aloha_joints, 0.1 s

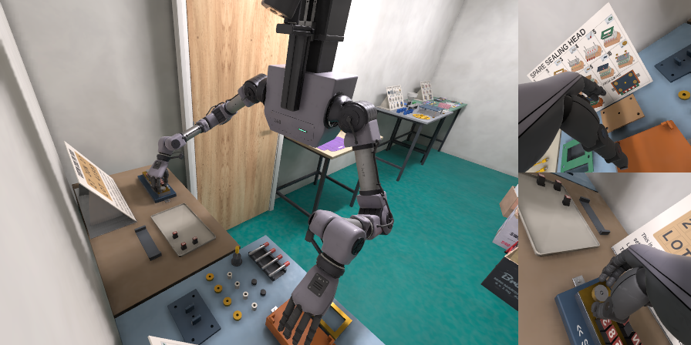R joints -17 55 95 75 -43 -35, 391 -503 60, 0 0 -100, 88 47 0, 36, tips 15 21 124, 23 72 125, 5 72 125, -11 40 66, -27 38 60. L joints 3 30 117 25 -80 13, 487 386 198, 0 0 -100, -100 0 0, 96, tips 15 12 123, 26 -105 124, 5 -106 125, -16 -106 122, -40 -102 103. Torso joints 594. Base. Camera 838 516 795, -65 -56 -51, -69 72 8
[0.058, 0.528, 2.036, 0.439, -1.397, 0.232, 1.00, 0.015, 0.012, 0.123, 0.026, -0.105, 0.124, 0.005, -0.106, 0.125, -0.016, -0.106, 0.122, -0.040, -0.102, 0.103, -0.301, 0.962, 1.661, 1.306, -0.751, -0.612, 0.38, 0.015, 0.021, 0.124, 0.023, 0.072, 0.125, 0.005, 0.072, 0.125, -0.011, 0.040, 0.066, -0.027, 0.038, 0.060, 0.594, 0.000, 0.000, 0.000]

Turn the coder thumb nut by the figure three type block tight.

[0.058, 0.528, 2.036, 0.439, -1.397, 0.232, 1.00, 0.015, 0.012, 0.123, 0.026, -0.105, 0.124, 0.005, -0.106, 0.125, -0.016, -0.106, 0.122, -0.040, -0.102, 0.103, -0.301, 0.962, 1.661, 1.306, -0.751, -0.612, 0.31, 0.015, 0.025, 0.124, 0.023, 0.067, 0.125, 0.005, 0.067, 0.125, -0.011, 0.040, 0.066, -0.027, 0.038, 0.060, 0.594, 0.000, 0.000, 0.000]
